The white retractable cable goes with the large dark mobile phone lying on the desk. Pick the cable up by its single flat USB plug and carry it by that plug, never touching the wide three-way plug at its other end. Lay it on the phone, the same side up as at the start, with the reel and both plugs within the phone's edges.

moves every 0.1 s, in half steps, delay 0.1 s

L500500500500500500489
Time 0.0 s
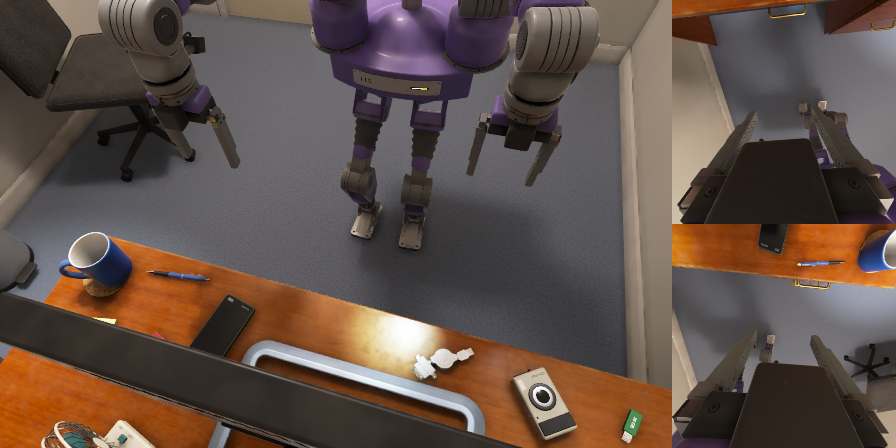C558 R438633368500600500405500530080e474561466 L557641359500600500405500530080e568551459

R498500500 L497504490498504500500
R494500502 L492512472494510502478
R488500505 L487520453490518505500
R484500507 L484528435486524505487
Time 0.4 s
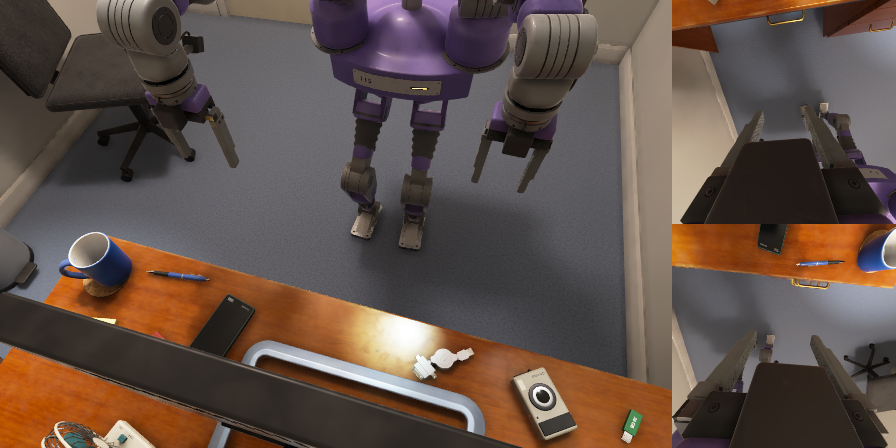C558 R437632369500600500405500530080e473561466 L555644354498600496407500537058e567553455

R479500509 L481536423484528507500
R475500512 L479542417483532509489
R471500514 L477544415483534511500
R469500514 L477546417483534513500
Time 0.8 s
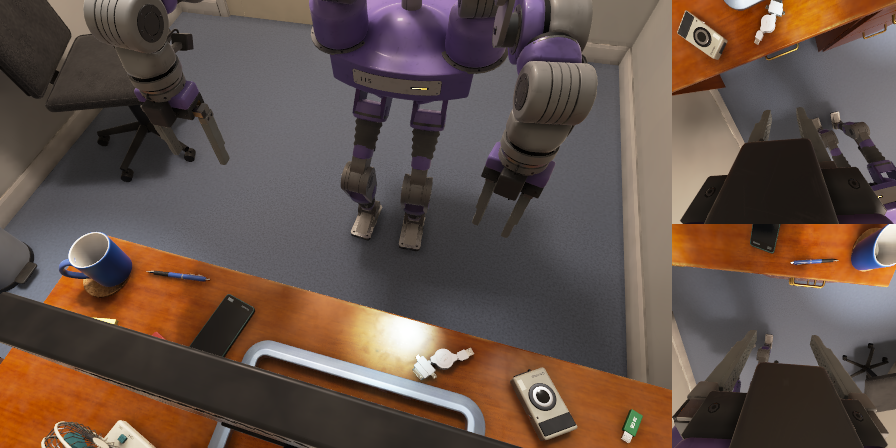C558 R431632372500600500405500530080e472561467 L551653336489598485418500558037e567558443

R467500514 L479548419485532513500
R467500514 L479550419485532513500
R469500514 L479552421485532515500
R471500514 L481554425487532517500
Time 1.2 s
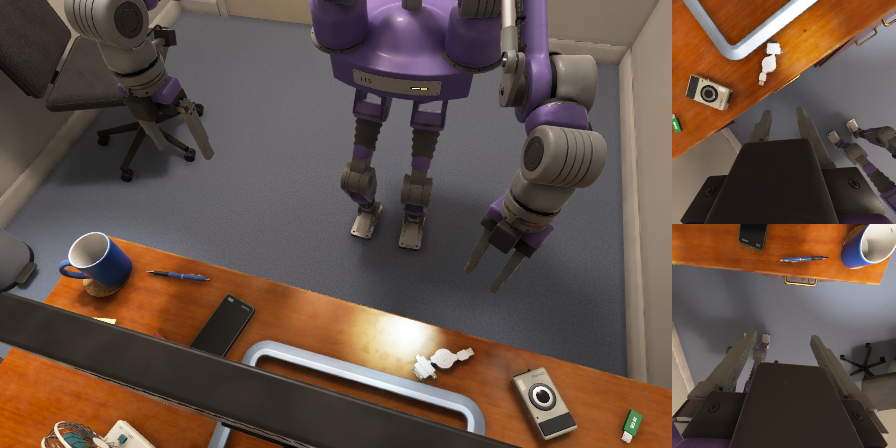C558 R424632375500600500405500530080e470561468 L546664318475595479435500576037e567568428

R475500512 L482556427489532517500
R479500509 L482560431489532517500
R482500507 L485556443491528515500
R488500507 L489546459493522512500
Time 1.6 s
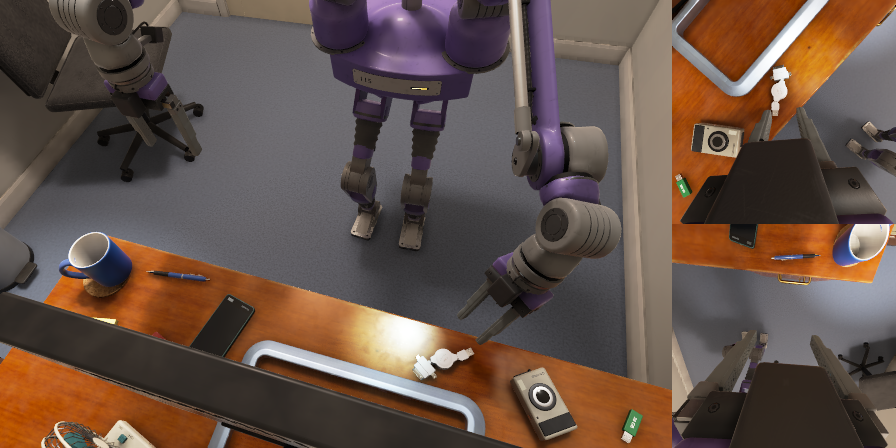C558 R419632377500600500405500530080e469561468 L542676304459589480455500589037e569583413

R494500504 L494532474494514508500
L497520486496508504500
L498510494
hold
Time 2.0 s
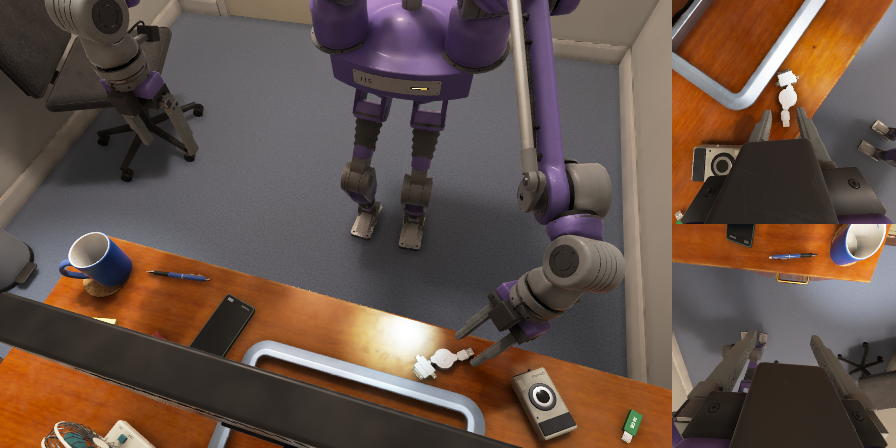C558 R419632377500600500405500530080e469561468 L542681300454587481462500592037e570590408

hold
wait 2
L500512502
L500524502500502502500
L500530502
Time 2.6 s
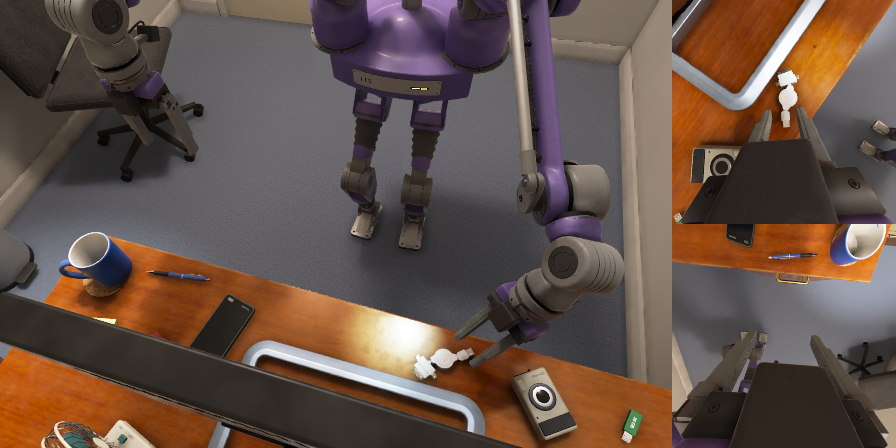C558 R419632377500600500405500530080e469561468 L541683300454587481462500592037e570591408

L500534500
L500530500
L500524500
L500516502
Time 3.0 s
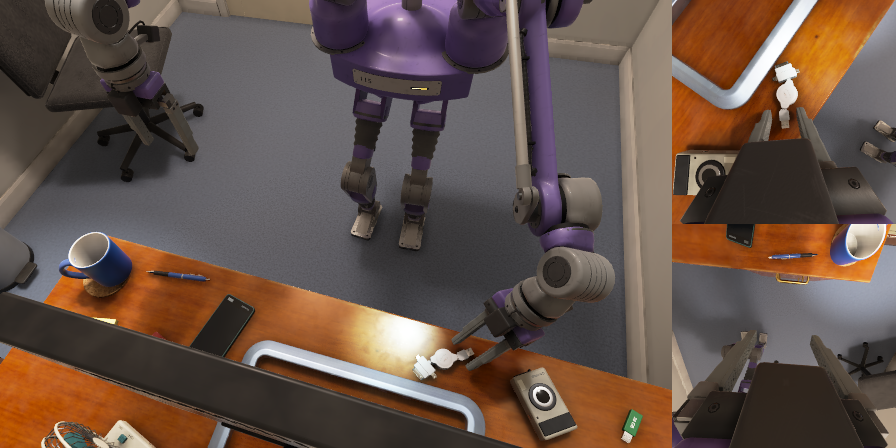C558 R419632377500600500405500530080e469561468 L541690300453586481462500593037e570594406

L500508500
hold
hold
hold
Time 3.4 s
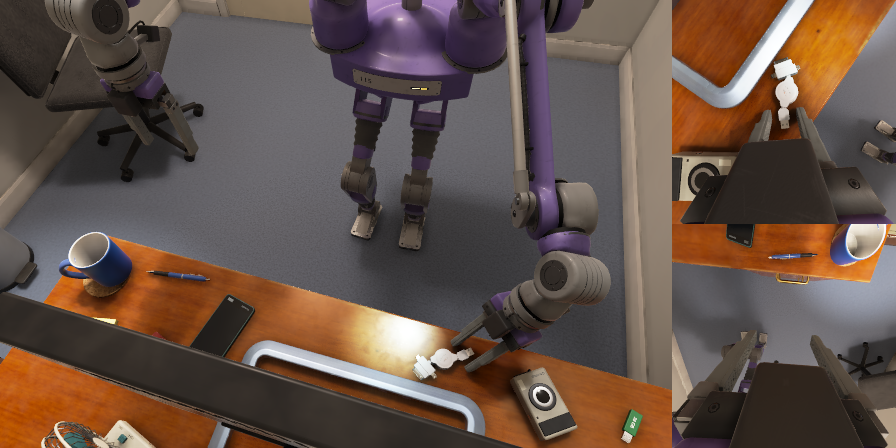C558 R419632377500600500405500530080e469561468 L541691300453586481462500593037e570595406

L500500500502500500464
hold
hold
hold
hold
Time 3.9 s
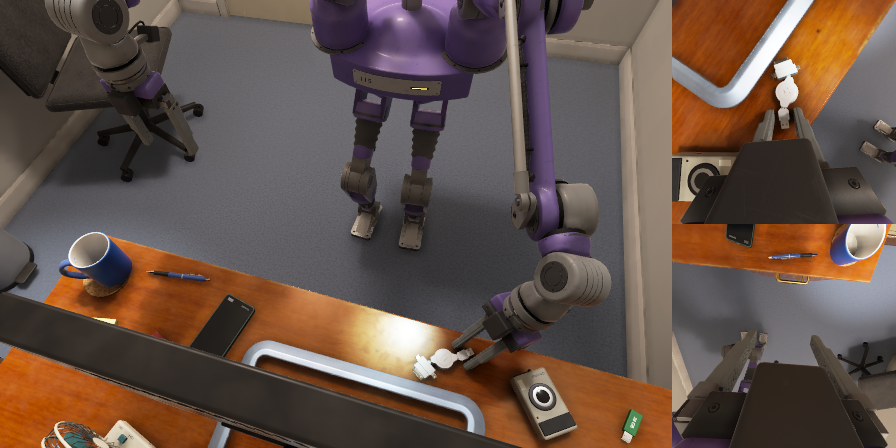C558 R419632377500600500405500530080e469561468 L541691300453586482462499593015e570595406

hold
L498494500
L496482500
L488466503
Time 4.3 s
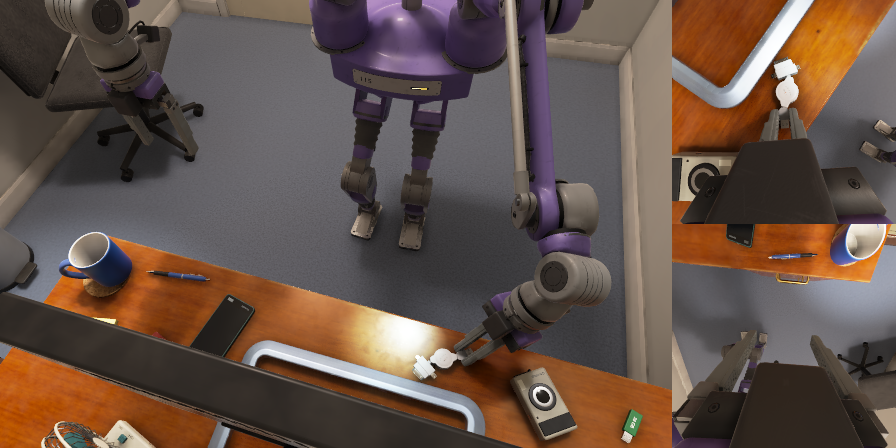C558 R419632377500600500405500530080e469561468 L541690300453586482462499593015e570594406

L476454505498496500500
L456448509498492500500
L433448512500486500500
L417456513500484500500
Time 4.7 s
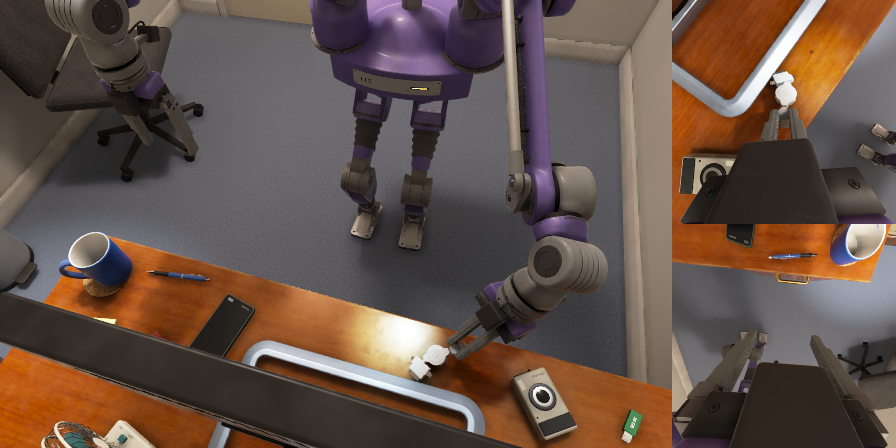C558 R419632377500600500405500530080e469561468 L534680302454586479458500591015e566586411

L409466515500482500500
L405474516500482500500
L405480516500482500500
L405486516500482500500
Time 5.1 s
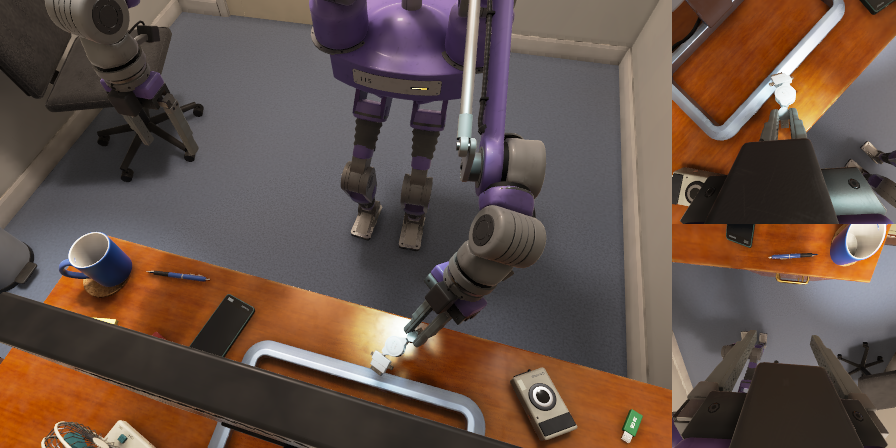C558 R419632377500600500405500530080e469561468 L514673305458587474446500584015e558581416

L403490518498482500500
L403492518498482500500
L403494516500482500500
L403498516500482500500
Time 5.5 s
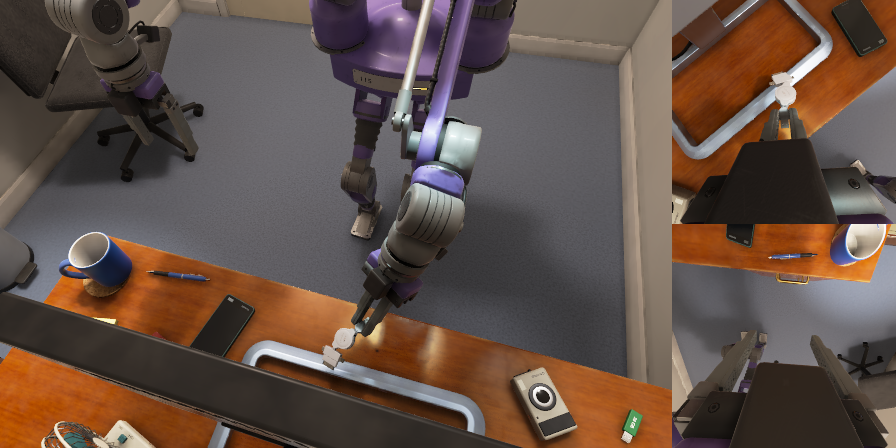C558 R419632377500600500405500530080e469561468 L493671308462587468435500576015e549580419

L403502518500482500500
L403502518498482500500
L403504516498482500500
L403506516500482502500
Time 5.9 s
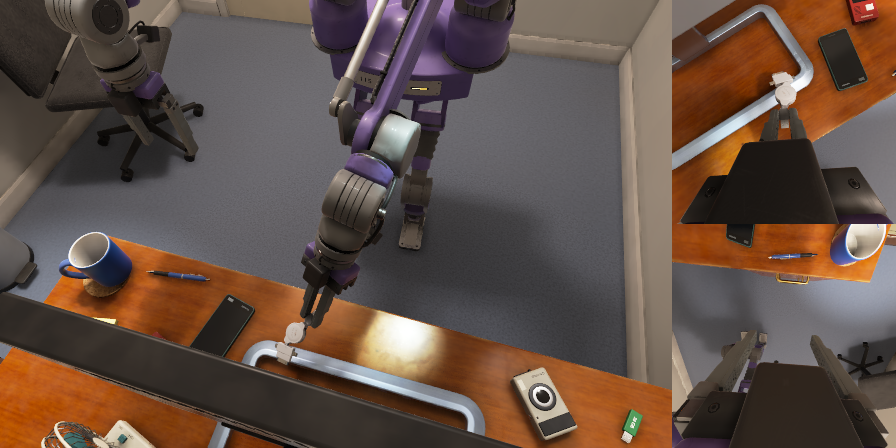C558 R419632377500600500405500530080e469561468 L471671312467587462425501567015e539584421

L403508518500482502500
L403510518500482500500
L403512518500482500500
L413512515500484500500
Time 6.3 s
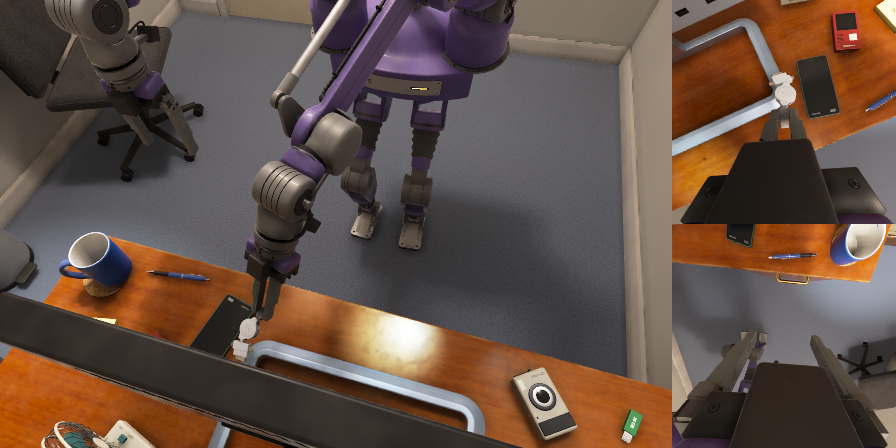C558 R419632377500600500405500530080e469561468 L450673316472587459417500556015e528594421

L431512512498486500500
R500500500 L450512509498490500500
L468508506500494502500
L482506503500496502500
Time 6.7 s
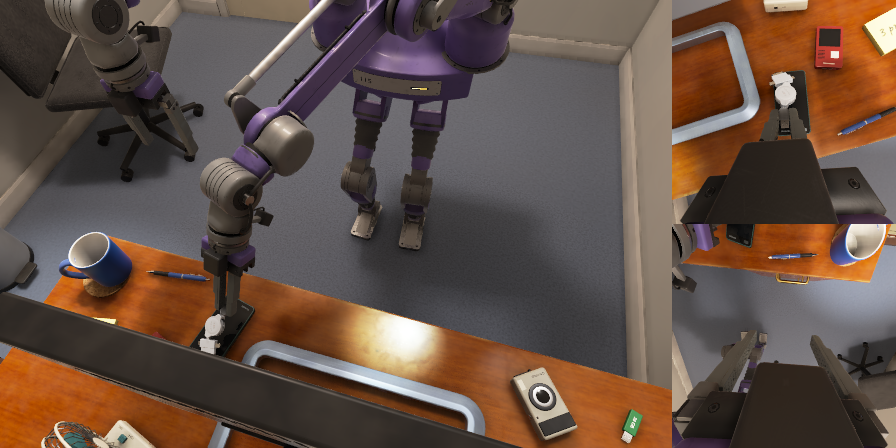C558 R419632377500600500405500530080e469561468 L436676318476587456412500548015e520604421

hold
L498500500
hold
hold
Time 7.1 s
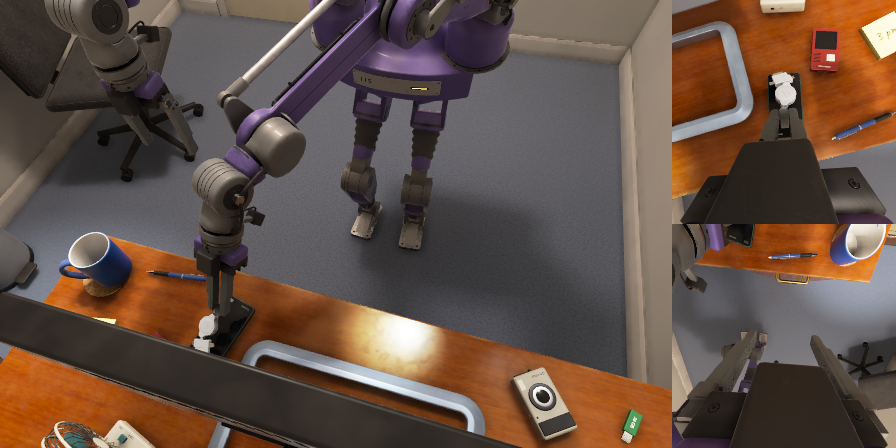C558 R419632377500600500405500530080e469561468 L434676318476586455412500547015e520605421

hold
L500514500
L500528502
L502536506
